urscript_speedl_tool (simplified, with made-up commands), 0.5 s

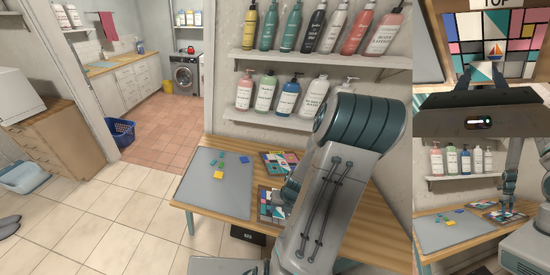R 327 694 339, 0 100 1, 97 0 -24, 49. Base. Camera 749, 0 62 78, 100 0 0

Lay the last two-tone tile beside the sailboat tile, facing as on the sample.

speedl(in_tool([-0.028, 0.056, 0.019, 0.01, 0.00, 0.06]), a=5)
rq_move(153)
set_base([0.000, 0.000, 0.000])
